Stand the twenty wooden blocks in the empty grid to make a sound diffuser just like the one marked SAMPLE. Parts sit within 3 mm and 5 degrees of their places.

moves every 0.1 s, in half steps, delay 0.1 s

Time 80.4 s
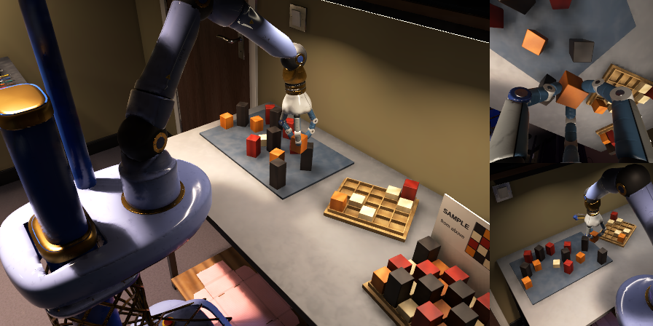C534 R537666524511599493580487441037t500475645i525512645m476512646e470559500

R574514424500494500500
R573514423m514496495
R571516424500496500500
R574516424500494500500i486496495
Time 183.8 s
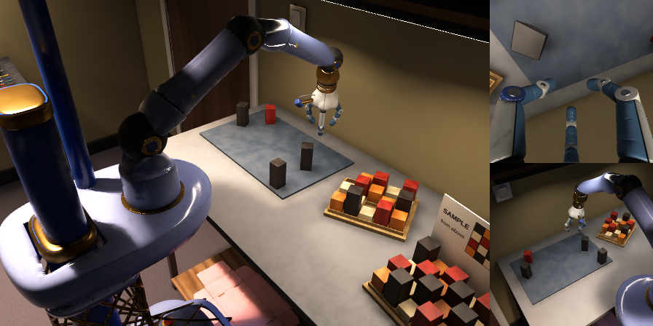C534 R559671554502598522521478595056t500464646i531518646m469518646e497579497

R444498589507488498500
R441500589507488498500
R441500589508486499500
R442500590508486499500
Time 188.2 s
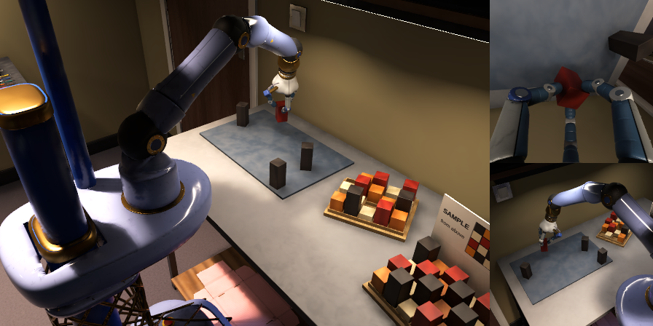C534 R529671589493594533476466591036t500476645i524512646m476512645e489583510

R539474401494476500500m514497496
R537474403496476502500
R539474404497476500500
R539474404497476500500m515497495
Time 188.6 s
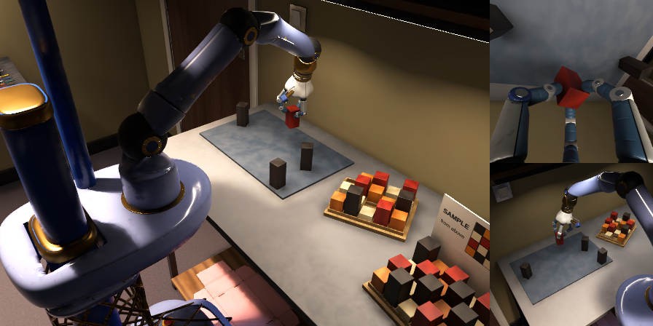C534 R536666571489595530462468587036t500476644i524512646m476512646e494575496

R539476404497476500500t500504499
R539480401497476500500i485496495
R540484400499476502500m515497495
R539488401499476502500e517500459
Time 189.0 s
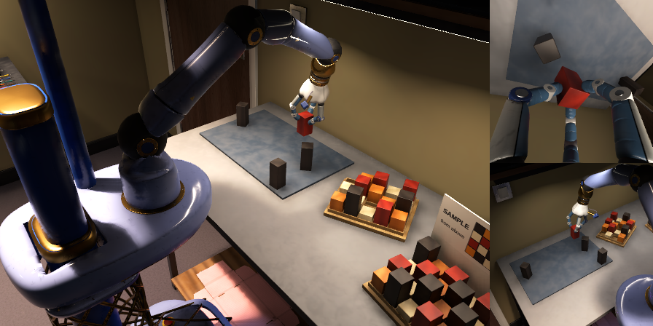C534 R546661547484595526445470578036t500476645i524512646m476512646e497571484

R539490401499476502500i485496494
R539490404499476502500
R540490402499476502500m515497495
R539492401500476503500
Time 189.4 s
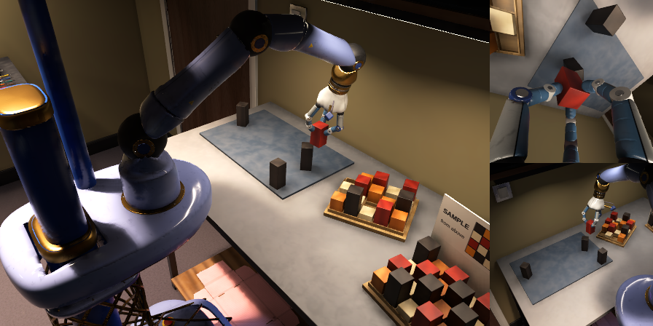C534 R555658525479595522432469567036t500476645i524512646m476512646e501571475

R539492401500476503500i484496494
R539492404500478503500
R536492407500478503500t500503499
R533498414500480503500m516498494
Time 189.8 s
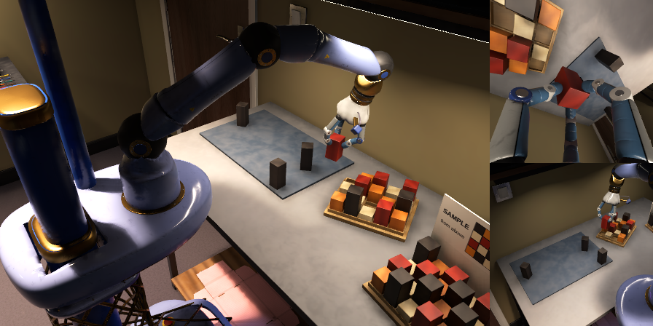C534 R563657504473595519422468554036t500476645i524513646m476512646e506575465

R528504429500484500500
R518518455500492500500i484497494
R508526478i485497494
R502518494
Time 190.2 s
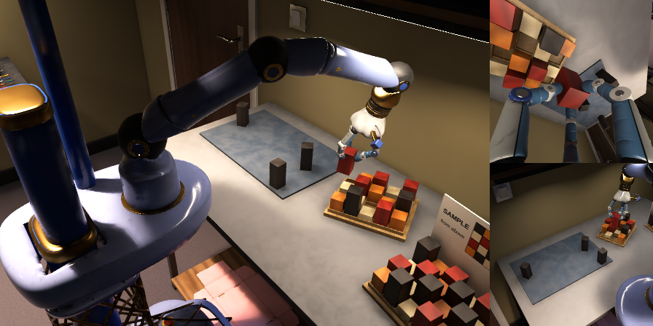C534 R568659490471594516418467546036t500476645i524513646m476513646e510580459

R500506500i484497494
R500500500
Rt500502499
hold
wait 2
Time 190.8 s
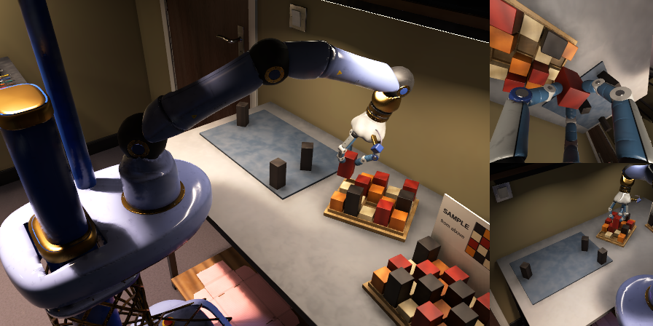C534 R569661490471594516418467546037t500476645i525513646m476513646e511581459

R498504499495498493500
R496512499495498488500i483497494
R496538499495498490500t500502500
R498562499
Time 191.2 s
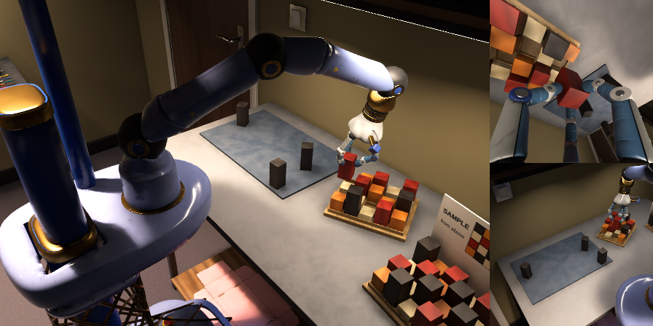C534 R568663490476596514415473546037t500476645i525513646m476513646e509579459

R500572500500500497500i483498494
R500564500
R498548499
R500536500500500500500
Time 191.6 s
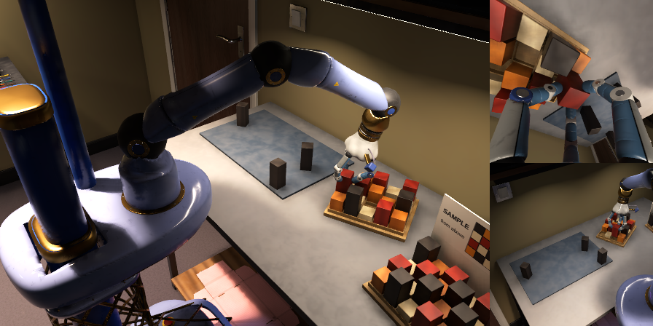C534 R568678489477597513415474546037t500476645i524513646m476513646e512583460

R500522500t500501499i484497494
R498512499
R498508499
R500508500
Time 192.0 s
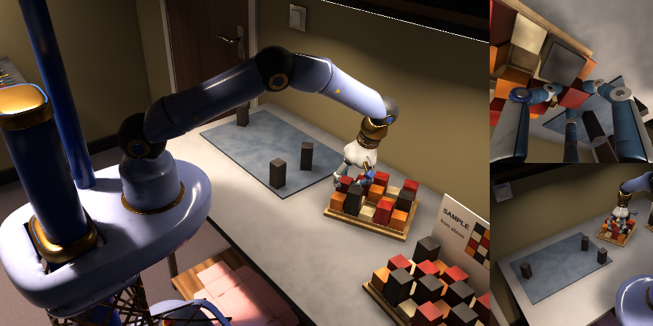C534 R568682489477597513415474546037t500476645i524513646m476513646e513586460

R500512500t500501500i483497494
R500516500
hold
Ri484498494m516498494
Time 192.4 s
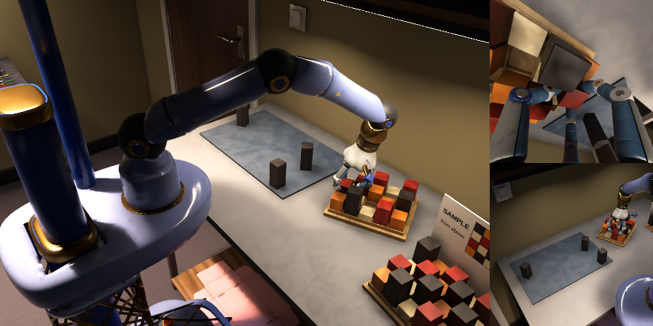C534 R568685489477597513415474546037t500476645i524513645m476513646e514587460

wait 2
R500500500i492499498m508499498
R500502500t500499500i500499500m500500501
Ri501500500m499500500
Rt500498500i501501500m499501500
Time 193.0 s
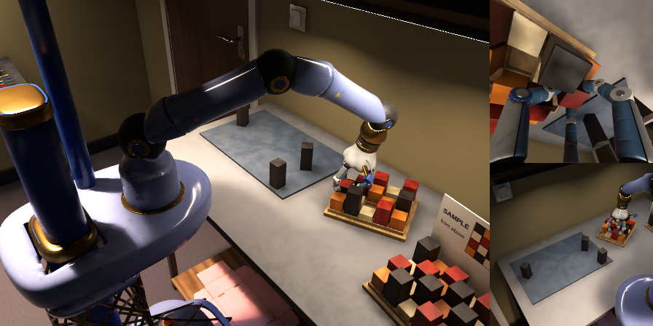C534 R568685489477597513415474546039t500475645i525513646m474513646e514587460

Rt500497500i501502500m499501499
Rt500497500i502502500m498502500
R498498499t500493501i505503500m495504500
R498490499t500493501i504503500
R500470500t500494501
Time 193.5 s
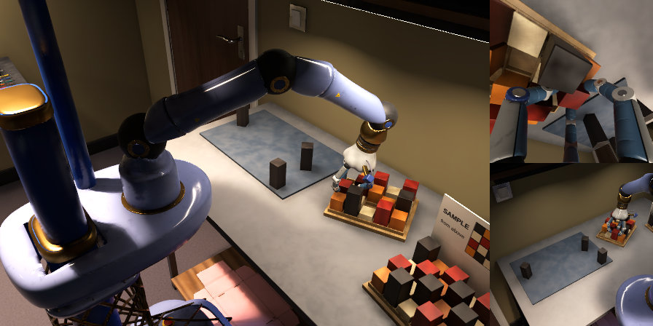C534 R568685489477597513415474546044t500472645i527515646m472515646e514587460

R497448503t500496501i501501501
R478436513497504497500
R455434521495508496500
R427454535492514493500
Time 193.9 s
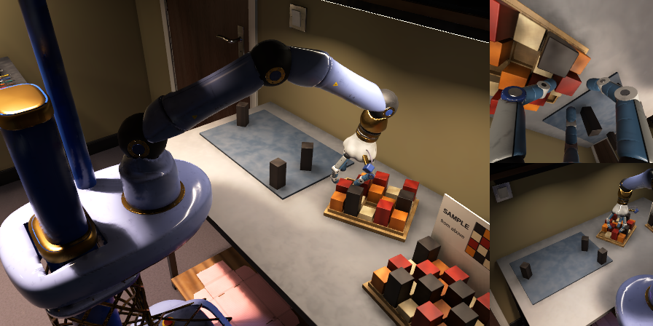C534 R566676490479597513415475547055t500464647i531518647m468518646e510580460

R409480543489518491500
R401492546488520489500e426428542
R401496546488520489500i501501500
R403496548489520488500
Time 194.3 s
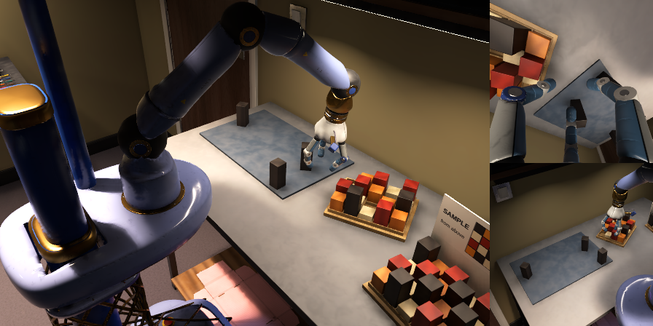C534 R548670499487599508421485559055t500464647i531518647m468518646e495562466

R403498548489522488500
R412502543492518491500
R427506535494514492500
R452518522497510495500
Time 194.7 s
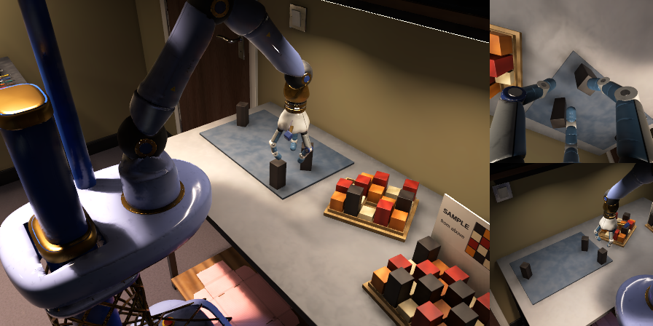C534 R527670509498600502430497571056t500464647i532518647m468518646e480553473

R475526510498504499500
R492520503
hold
hold
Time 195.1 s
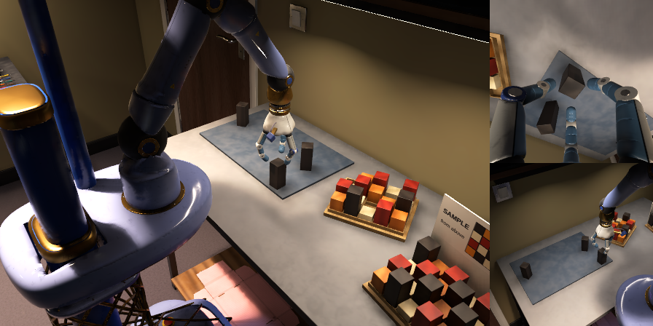C534 R521674512500600500433500574056t500464647i532518647m468518646e477552477

hold
hold
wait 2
R503516503500502500500
R505530504500504500500
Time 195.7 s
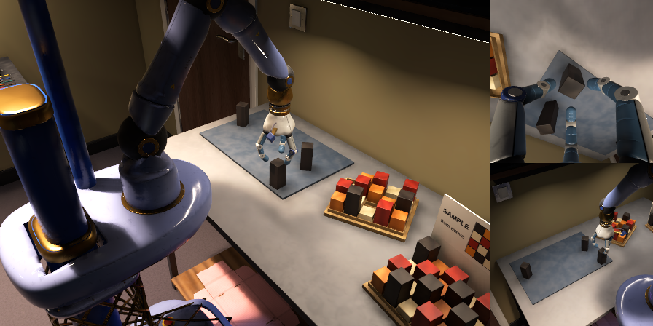C534 R520674512500600500433500574056t500464647i532518647m468518646e477552477

R503532503498504499500
R502526501
R500514500
hold
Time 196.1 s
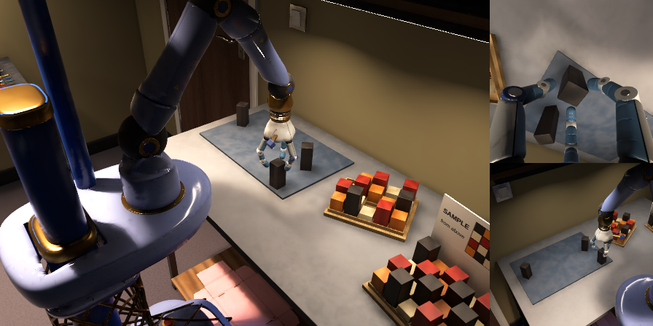C534 R521680512500600500435501576056t500464647i532518647m468518646e481555480

hold
hold
Rt500506500i495497500m504498501
Rt500511500i490494500m509495501
Rt500511500i489494500m510495501
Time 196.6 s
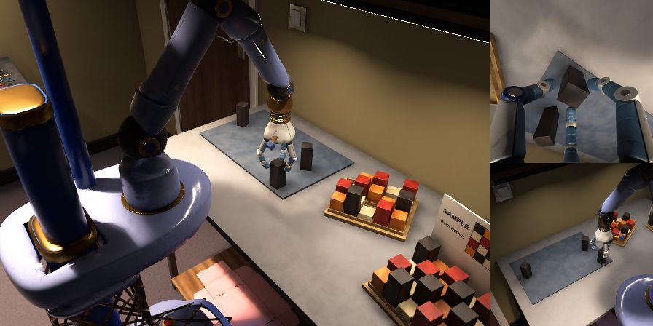C534 R521681512501600500435501576055t500465647i531518647m469518646e481556480

Rt500505500i495497500m505498500
Ri497499499m503499499
Rt500504498i492496496m508496496
Rt500509496i486493494m514493494
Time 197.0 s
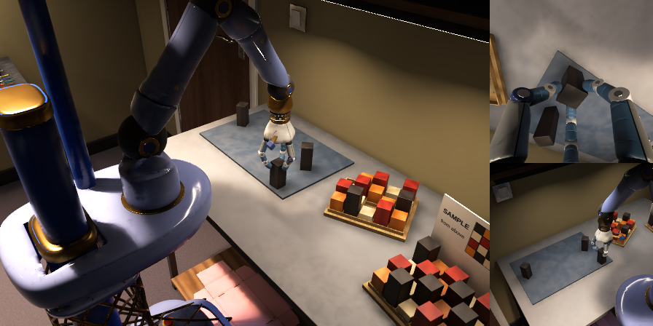C534 R521681512501600500435501576040t500474647i525514648m474514648e481556480

Rt500511495i484492493m516492493
R501486498
R505464497t500508497
R519450490502508501500i484493494m516494494
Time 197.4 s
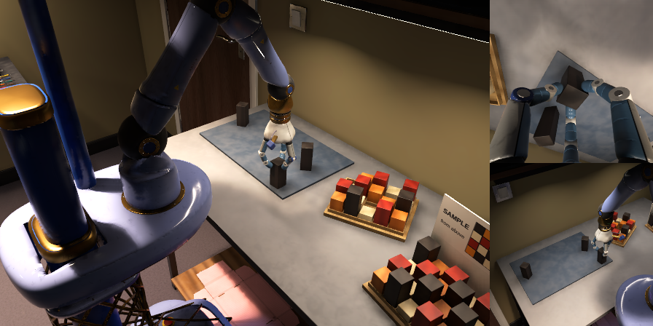C534 R521680512501600500435501576035t500478645i524512646m475512646e481555480

R541450477502520501500i484494494
R558458471500530500500t500505498
R563464467500534500500i483495494
R564468466500536500500m517495494
